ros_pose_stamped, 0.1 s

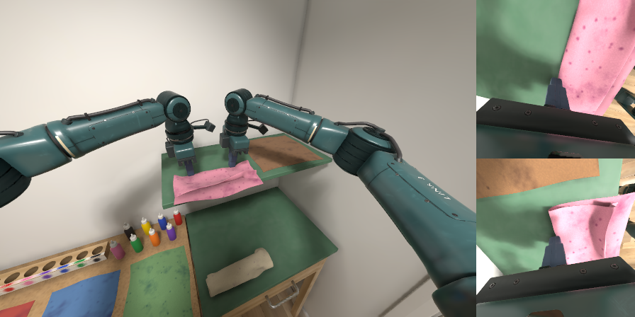R 575 -94 1175, 14 9 -99, -97 -18 -15, 0. L 554 43 1175, 15 -3 -99, -98 -16 -14, 0. Base. Head -12 30. Camera 117 -19 1462, 85 -18 -50, -21 -98 0
right_pose: {position: {x: 0.5753, y: -0.0941, z: 1.1751}, orientation: {x: -0.768, y: 0.636, z: -0.026, w: 0.078}}
right_gripper: {position: 0.0000}
left_pose: {position: {x: 0.5535, y: 0.0432, z: 1.1751}, orientation: {x: -0.760, y: 0.645, z: -0.067, w: 0.035}}
left_gripper: {position: 0.0000}
base: {forward: 0.0000, left: 0.0000, turn_left: 0.000}
head: {pan: -0.209, tilt: 0.525}

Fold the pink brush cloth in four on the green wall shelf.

right_pose: {position: {x: 0.5604, y: -0.0971, z: 1.1701}, orientation: {x: -0.768, y: 0.636, z: -0.022, w: 0.075}}
right_gripper: {position: 0.0004}
left_pose: {position: {x: 0.5367, y: 0.0407, z: 1.1711}, orientation: {x: -0.760, y: 0.646, z: -0.064, w: 0.033}}
head: {pan: -0.209, tilt: 0.526}
